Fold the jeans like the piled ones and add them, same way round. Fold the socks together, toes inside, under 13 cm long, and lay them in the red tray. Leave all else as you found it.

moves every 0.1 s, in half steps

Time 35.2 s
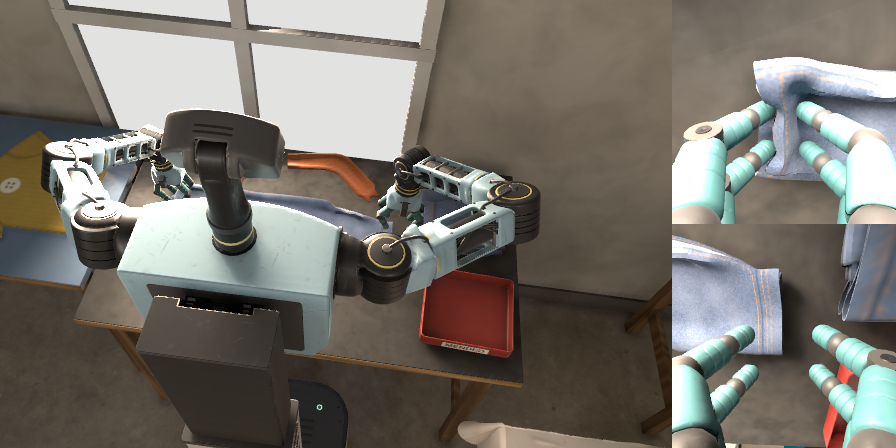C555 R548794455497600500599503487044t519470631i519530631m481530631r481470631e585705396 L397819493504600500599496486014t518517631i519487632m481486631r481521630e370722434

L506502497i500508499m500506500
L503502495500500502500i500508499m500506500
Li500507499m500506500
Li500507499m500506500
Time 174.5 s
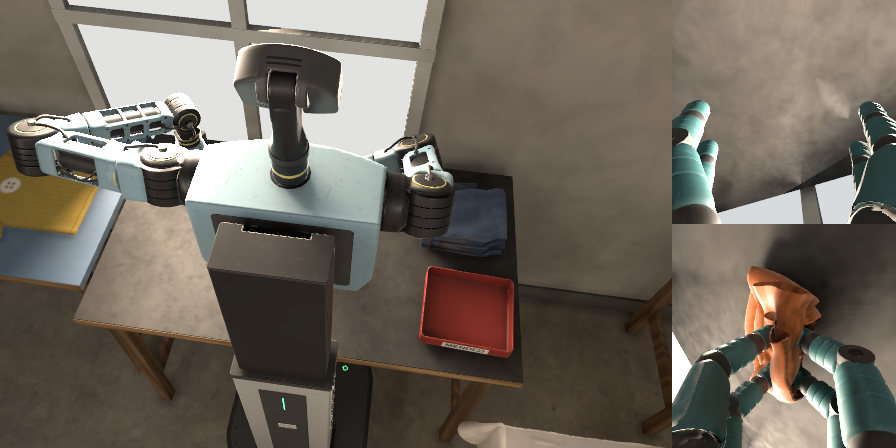C555 R497813475525588541454548425003t519490632i519509632m481509632r481490633e554736455 L421781479500600500416500554112t519566631i519434631m481434631r481566631e363706433

R514442496511494494500
R519440493509490495500
R527442492507484495500
R531446489507482495500
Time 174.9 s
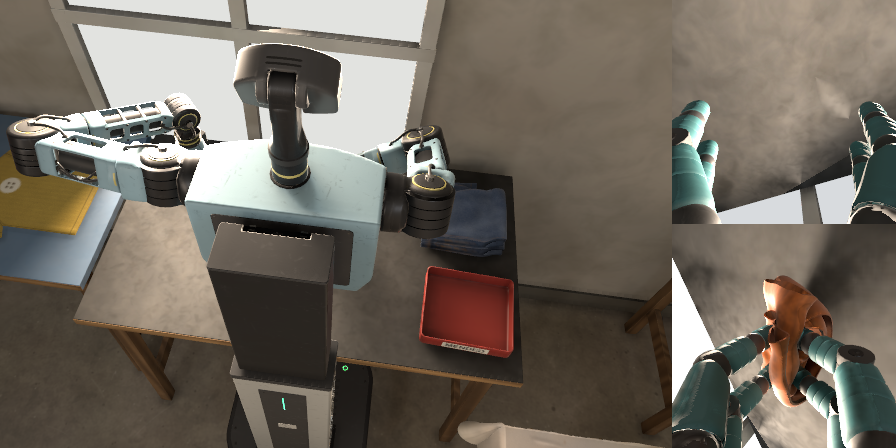C555 R499803475525585547459553426003t519490632i519509632m481509632r481490633e557731457 L421781479500600500416500554112t519566631i519434631m481434631r481566631e363705433

R537454488505480495500e538458508
R538462486504480497500
R542468486504480497500
R546472483502480498500
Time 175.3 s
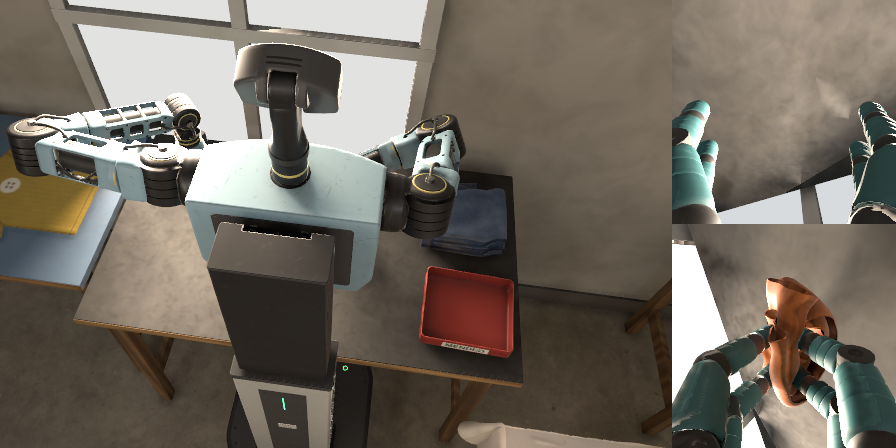C555 R505795473520583552470556423003t519490632i519509632m481509631r481490633e565724458 L421781479500600500416500554112t519566631i519434631m481434631r481566631e363705433

R552476480502480498500
R556478479502480498500
R555484477502480500500
R550488480502482500500
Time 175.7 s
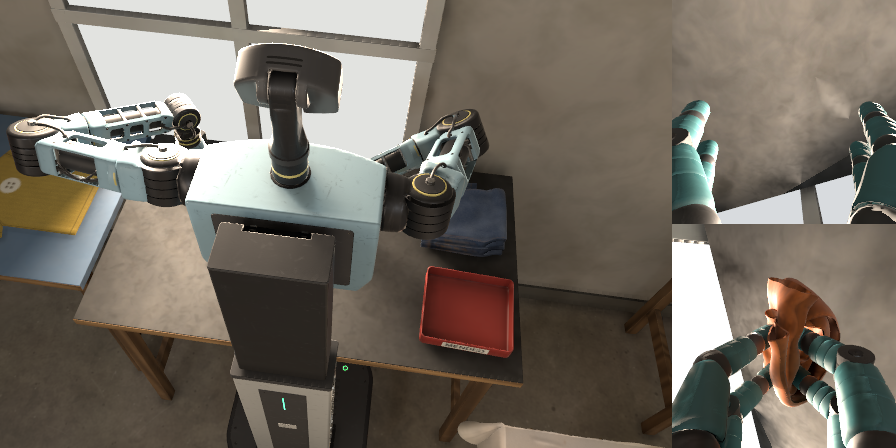C555 R514792470514582555480557420003t519490632i519509632m481509631r481490633e576718456 L421781479500600500416500554112t519566631i519434631m481434631r481566631e363705433

R540494484500486500500
R528496486500490498500
R517498491500494498500
hold
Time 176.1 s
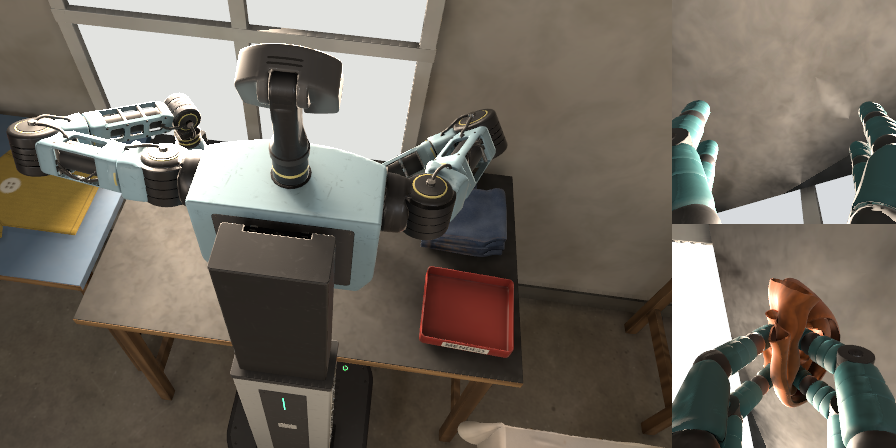C555 R520791468510582557486557419003t519490632i519509632m481509631r481490633e582715453 L421781479500600500416500554112t519566631i519434631m481434631r481566631e363705433

R504500497
hold
hold
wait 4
B499500500
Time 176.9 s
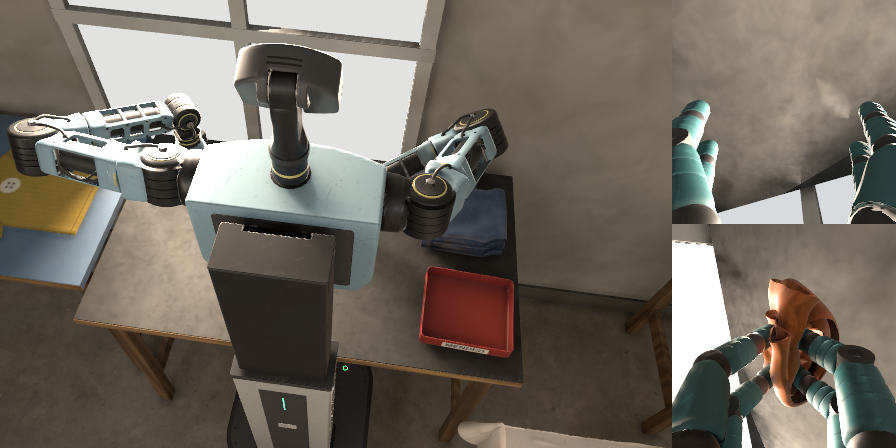C555 R520791468510582556486557419003t519490632i519509632m481509631r481490633e582715452 L421781479500600500416500554112t519566631i519434631m481434631r481566631e363705433

B497500500
B496500500
B495500500
B493500500
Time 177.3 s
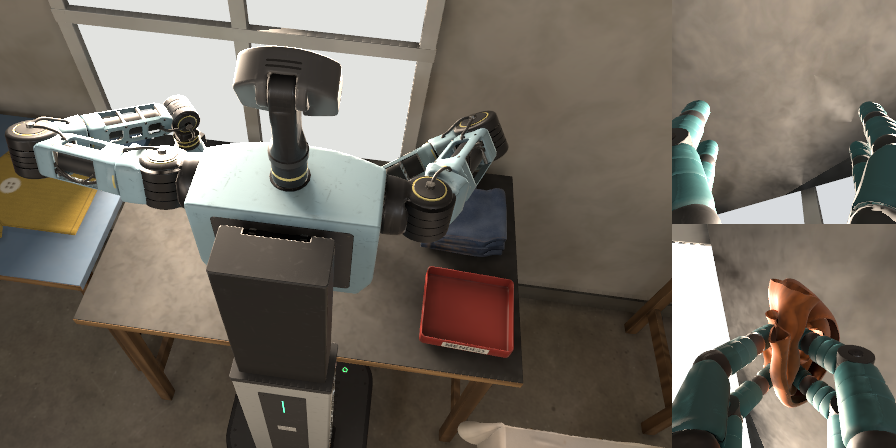C555 R520791466510582556486557419003t519490632i519509632m481509631r481490633e582715451 L421781477500600500416500554112t519566631i519434631m481434631r481566631e363705432

B492500500
B491500500
B490500500
B490500501
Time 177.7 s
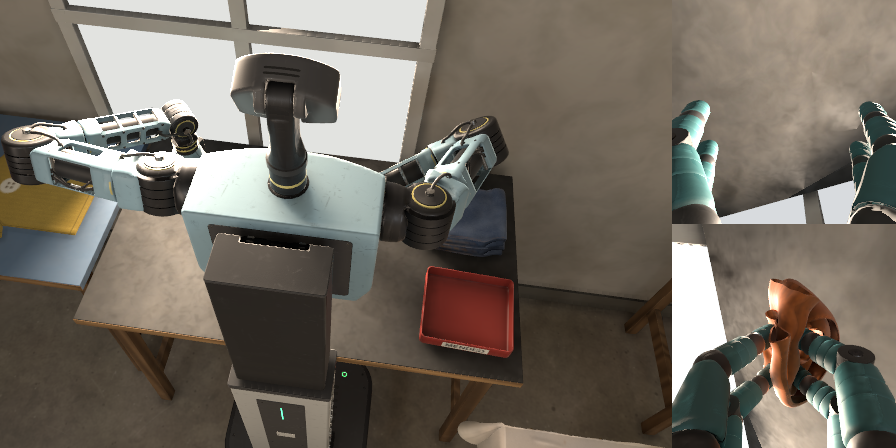C555 R519791462510582556486557419003t519490632i519509632m481509631r481490633e582715447 L420781473500600500416500554112t519566631i519434631m481434631r481566631e362705428

B490500501
B490500500
B490500500
B490500500
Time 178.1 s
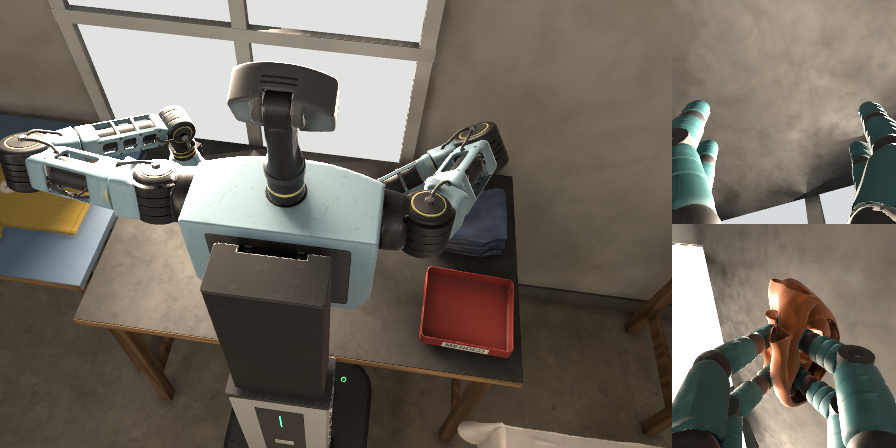C555 R518791458510582556486557419003t519490632i519509632m481509631r481490633e581715443 L419781469500600500416500554112t519566631i519434631m481434631r481566631e361705424

B491500500
B492500500
B494500500
B495500500
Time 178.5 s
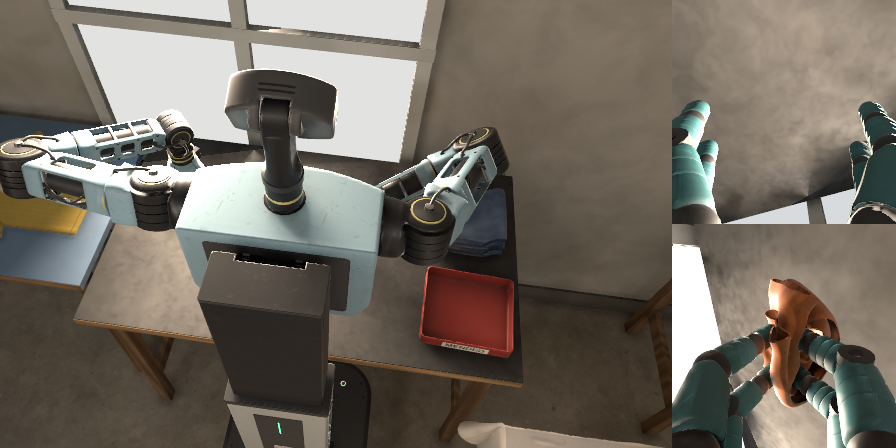C555 R518791454510582556486557419003t519490632i519509632m481509631r481490633e580715439 L419781465500600500416500554112t519566631i519434631m481434631r481566631e361705420

B496500500
hold
B499500500
B499500500
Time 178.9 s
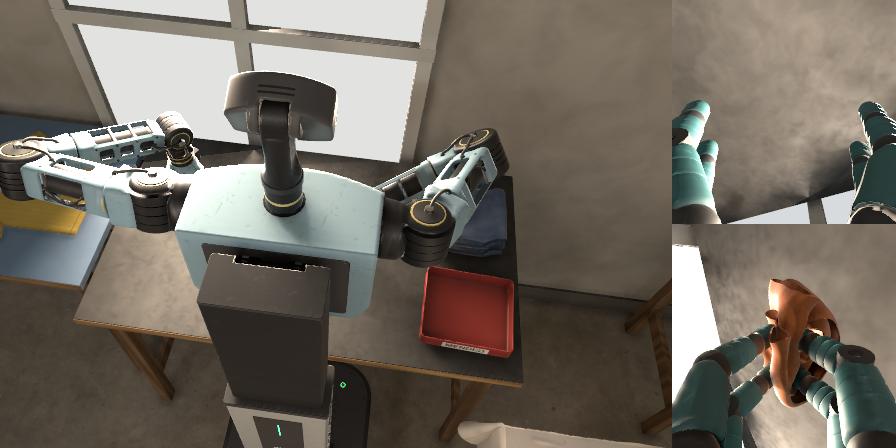C555 R518791454510582556486557419003t519490632i519509632m481509631r481490633e580715438 L419781465500600500416500554112t519566631i519434631m481434631r481566631e361705419

B497500500
B496500501
B494500501
B493500500
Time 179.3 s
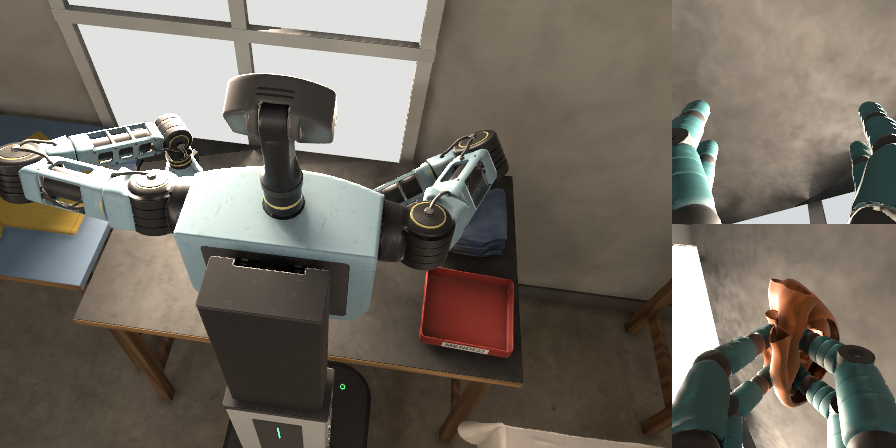C555 R517791452510582556486557419003t519490632i519509632m481509631r481490633e580715437 L418781463500600500416500554112t519566631i519434631m481434631r481566631e360705417

B492500500
B491500500
B490500500
B490500500
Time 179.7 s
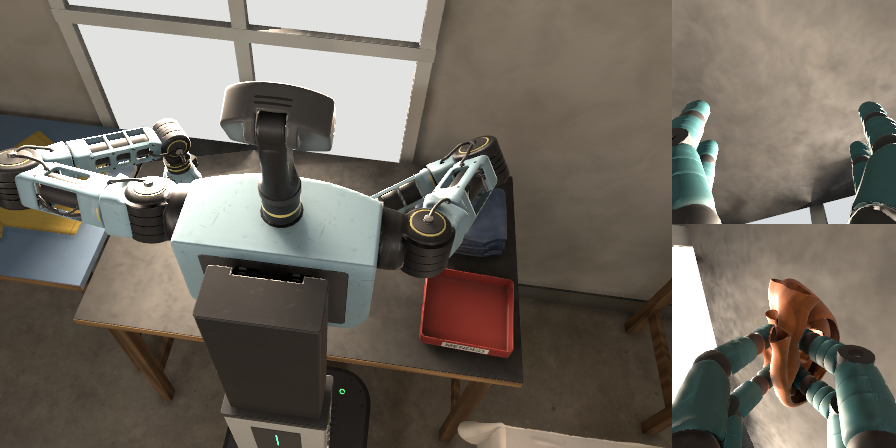C555 R517791448510582556486557419003t519490632i519509632m481509631r481490633e579715433 L418781459500600500416500554112t519566631i519434631m481434631r481566631e360705413

B490500500
B490500500
B490500501
B491500501
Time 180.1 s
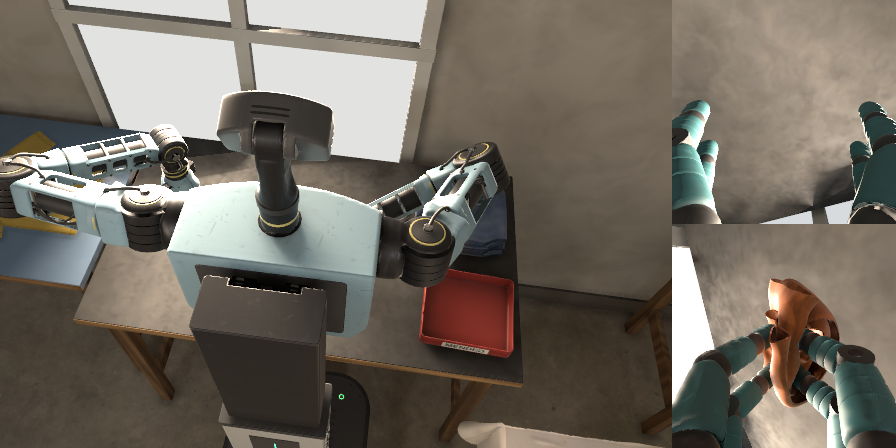C555 R516791443510582556486557419003t519490632i519509632m481509631r481490633e579715429 L417781454500600500416500554112t519566631i519434631m481434631r481566631e359705409

B492500500
B493500500
B495500500
B497500500
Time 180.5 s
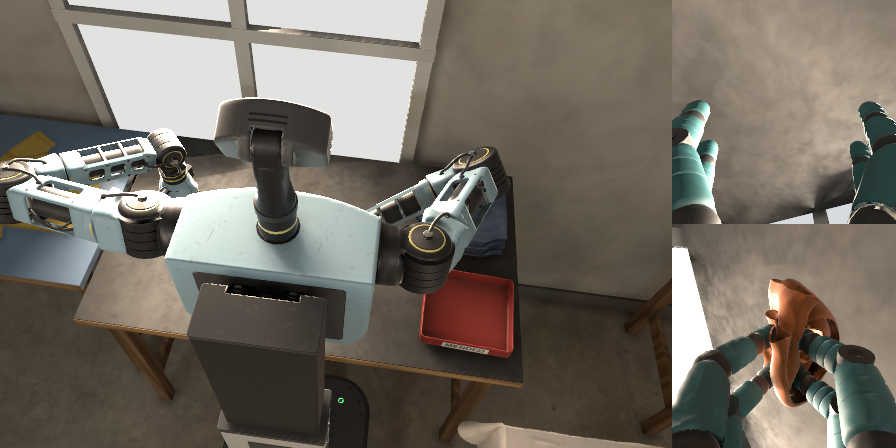C555 R516791441510582556486557419003t519490632i519509632m481509631r481490633e578715426 L417781452500600500416500554112t519566631i519434631m481434631r481566631e359705406

B498500500
hold
B498500500
B496500500
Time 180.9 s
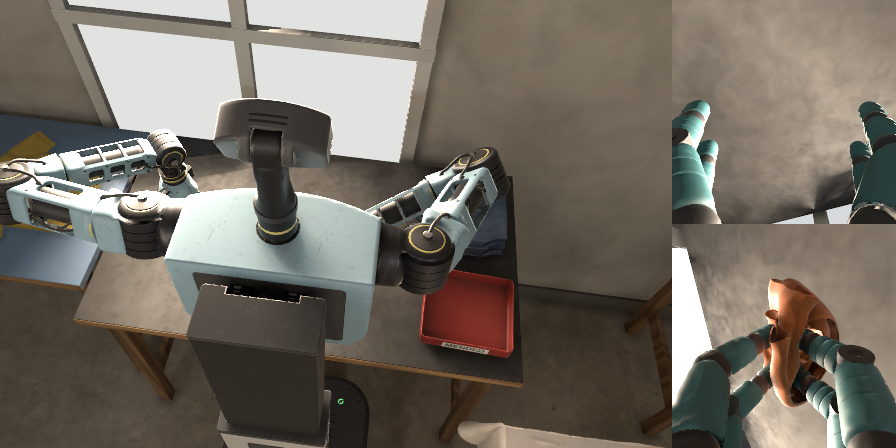C555 R516791440510582556486557419003t519490632i519509632m481509631r481490633e578715425 L417781451500600500416500554112t519566631i519434631m481434631r481566631e359705405

B494500500
B493500500
B491500500
B490500500
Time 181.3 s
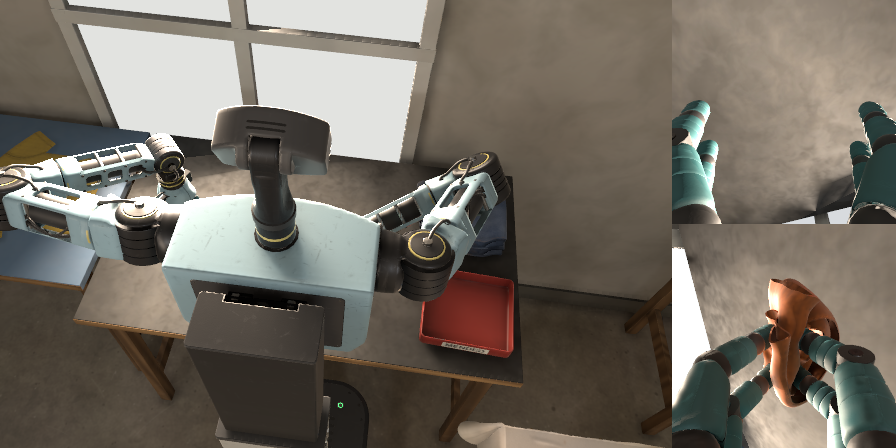C555 R515791437510582556486557419003t519490632i519509632m481509631r481490633e578715422 L416781447500600500416500554112t519566631i519434631m481434631r481566631e358705402

B490500501
B491500501
B492500500
B493500500
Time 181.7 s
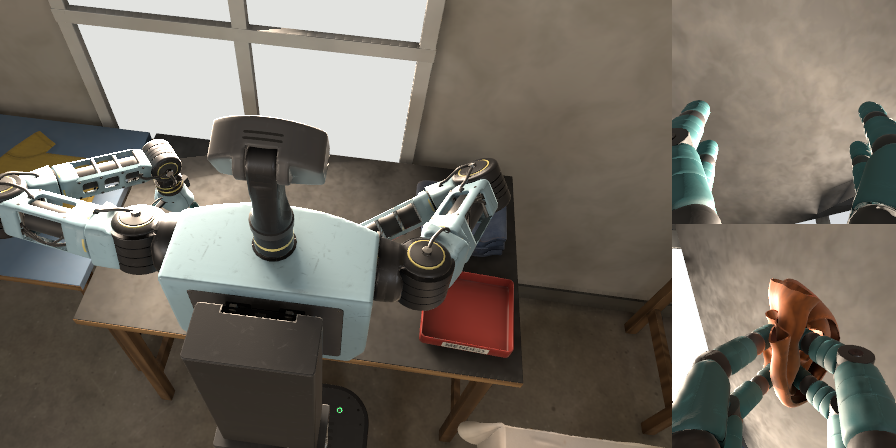C555 R515791433510582556487557419003t519490632i519509632m481509631r481490633e577715418 L415781443500600500416500553112t519566631i519434631m481434631r481566631e358705398

B494500500
B496500500
hold
hold
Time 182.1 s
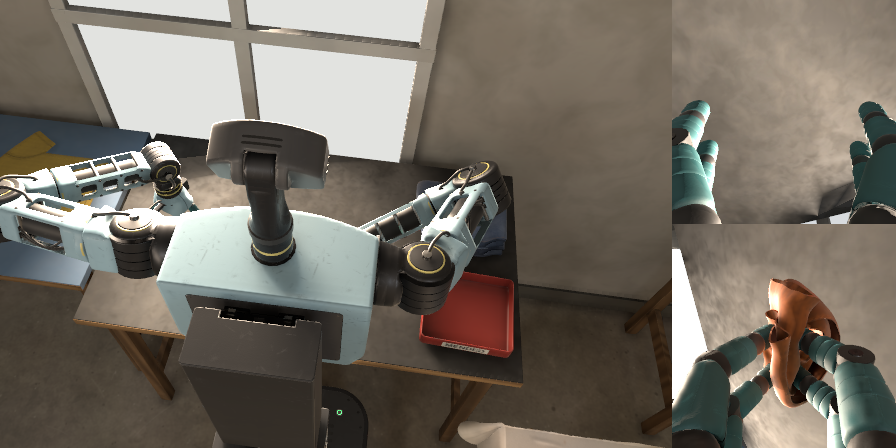C555 R514791431510582557487557419003t519490632i519509632m481509631r481490633e577715417 L415781442500600500415500553112t519566631i519434631m481434631r481566631e357705396

hold
hold
hold
hold
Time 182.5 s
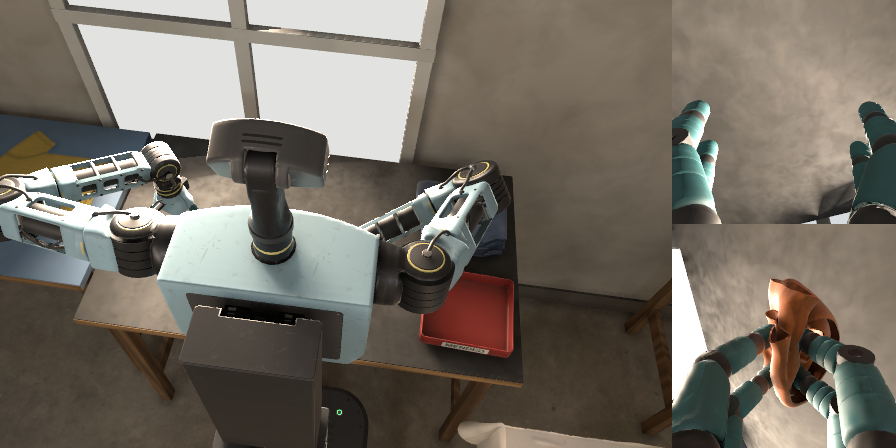C555 R514791432510582556487557419003t519490632i519509632m481509631r481490633e577715417 L415781442500600500415500553112t519566631i519434631m481434631r481566631e357705396

hold
hold
R503500504500496500500
R505498509498492500500
R509498517496484501500
